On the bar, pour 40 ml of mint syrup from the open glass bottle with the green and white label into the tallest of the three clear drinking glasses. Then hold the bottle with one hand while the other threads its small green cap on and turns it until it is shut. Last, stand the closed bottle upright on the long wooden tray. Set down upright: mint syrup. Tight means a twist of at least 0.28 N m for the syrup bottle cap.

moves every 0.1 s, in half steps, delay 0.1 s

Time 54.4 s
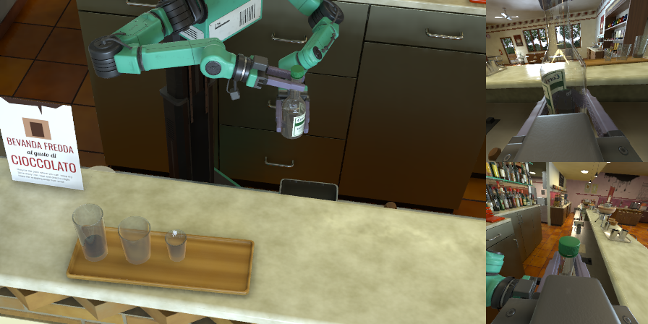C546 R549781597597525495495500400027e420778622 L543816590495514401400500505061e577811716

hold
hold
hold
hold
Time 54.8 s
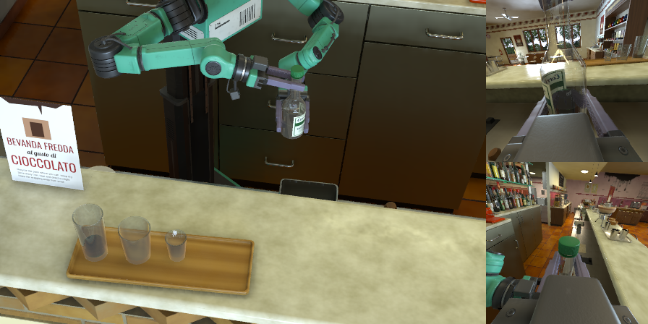C546 R549781597597525495495501400026e420778622 L543816590495514401400500505061e577811716

hold
hold
hold
hold
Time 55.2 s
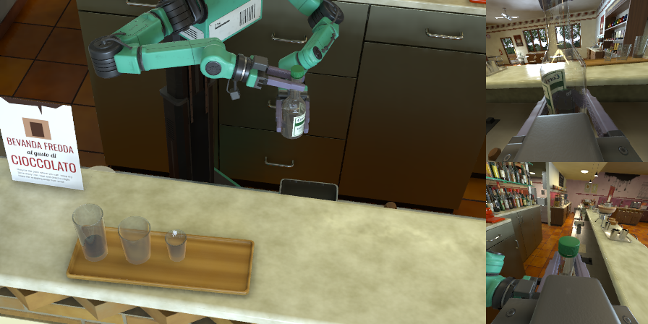C546 R549781597597525495495501400026e420778622 L543816590495514401400500505061e577811716

L498498505500500500519
hold
hold
R499494507
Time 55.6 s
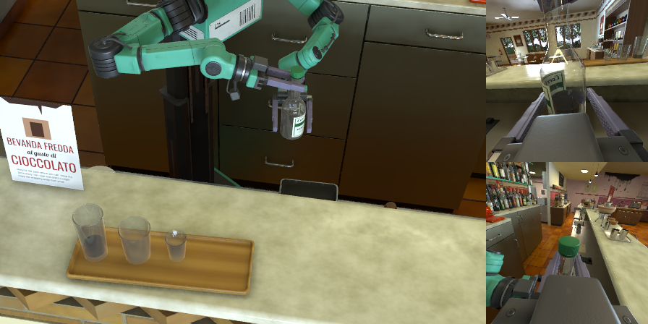C546 R549782597597525495495500400026e420778622 L543816590494514401400500506080e577811716

L500498509
L500498520
R498494505 L501498535
R498494501499502498500 L502498556
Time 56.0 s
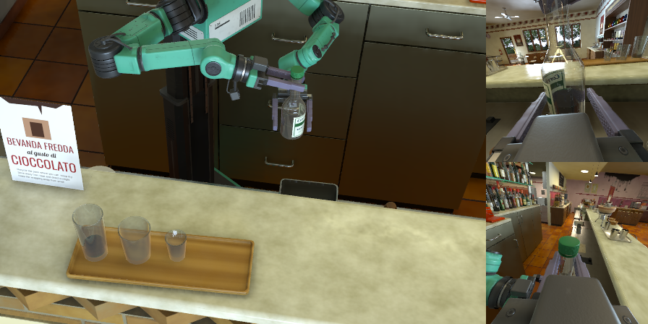C546 R549782597597525495495500400026e420779622 L543816593495514401400500506080e577811717

R495492494499504498500 L504498573e513516560
R486492480500510500500 L503498578e509516566
R479488459498516501500 L503498572e507508563
R470486437499524498500 L501498553e506502546
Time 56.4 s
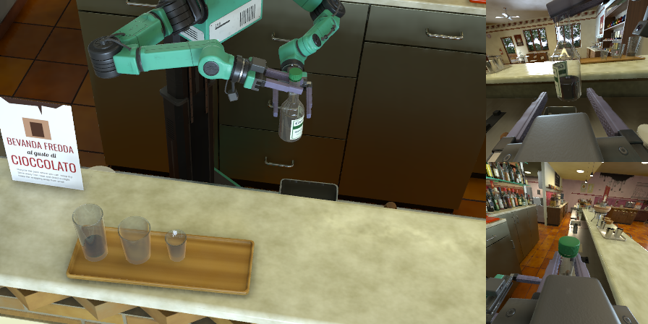C546 R547781593596525490489500401026e419779623 L544816607495514401400500505080e580814730

R460484419499528498500 L499498531e504500527
R455482409500532500500 L500498513e501500513
R455478404500534500500
R456478406499534498500
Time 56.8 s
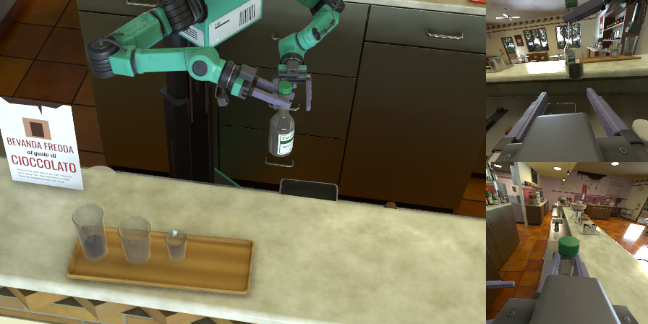C546 R538778574592525469468500405026e418780624 L544816613495514401400500505080e581814737

R456478410499534498500
R454480411500534500500
R452480412500532500500
R451480410499532498500
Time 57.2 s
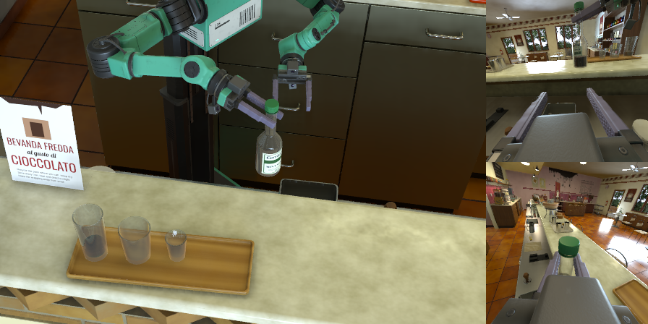C546 R528775552581525447445499417026e418779624 L544816613495514401400500505080e581815737

R452482408499534498500
R453486409500534500500 L500498504
R452488412500534500500
R453490414500534500500
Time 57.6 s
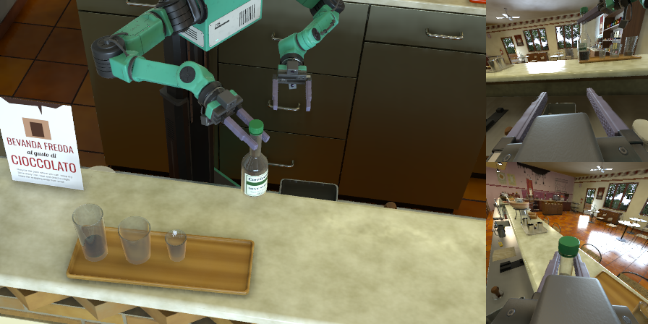C546 R518773531565524428426500433026e422777621 L544816613495514401400500505080e581815737

R453492414500534500500e534474479 Le502500499
R451496415500534500500
R448496414500534500500
R451508415502534499500
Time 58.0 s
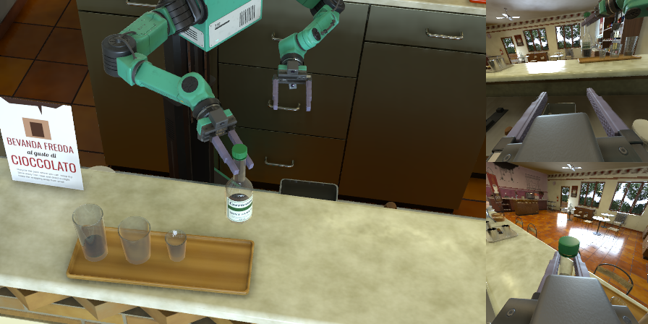C546 R507773510545524414411500454026e429772616 L544816613495514401400500505080e581815737

R454506420500532500500
R459506431500530500500
R466504445500524500500
R478500466500516500500
